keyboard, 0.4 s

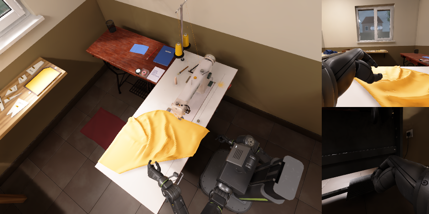R 331 1675 493, -85 53 -2, -25 -36 90, 0, tips 19 39 68, 15 42 105, 5 37 63, -9 34 58, -19 32 53. L -174 1037 183, -19 57 80, 86 48 -14, 10, tips 13 -23 104, 13 -56 105, 5 -37 62, -8 -34 55, -18 -33 50. Base. Camera 1945, -11 88 46, 99 12 0

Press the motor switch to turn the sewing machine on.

R> d13 r38 w28 i6 e1 j2 thumb -2 -1 -1 index 0 -2 0 ring 0 -1 -1 little 0 0 -3
